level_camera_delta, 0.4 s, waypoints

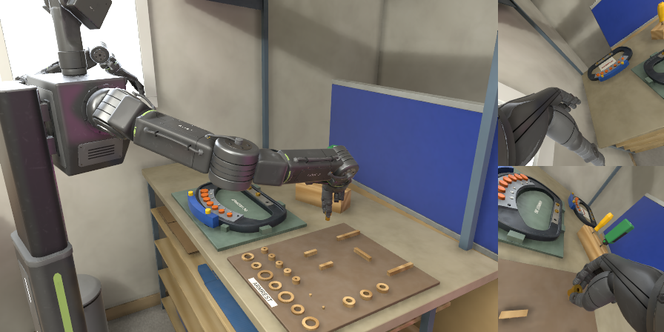R 213 489 989, 0 100 0, 9 0 100, 11, tips 13 26 104, 20 49 105, 5 51 105, -9 35 47, -18 35 43. L -476 241 1552, 0 100 0, -75 0 -66, 81, tips 13 10 103, 18 -89 104, 3 -90 105, -11 -90 102, -24 -88 86. Base. Camera 609, -1 33 94, 100 2 0

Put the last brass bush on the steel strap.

R432505652498472501489t500509498i499496498m500496499r500500500l500500500 L500500500 B500500500
